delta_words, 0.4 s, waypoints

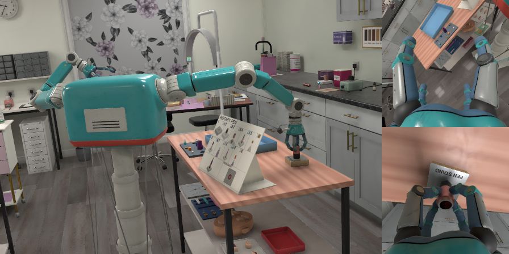R 450 585 1911, 1 100 1, 40 -2 92, 24, tips 0 -18 121, 19 0 121, 0 19 122, -19 0 122. L -503 225 2321, 76 64 -8, 1 -14 -99, 126, tips 0 73 123, 73 0 123, 0 -73 123, -73 0 123. Base. Camera 658, -2 22 97, 100 9 0

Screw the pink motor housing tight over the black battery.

R left 1 cw 1 open 6t500496501i504500501m500503501r497500501 L right 1 B500500500
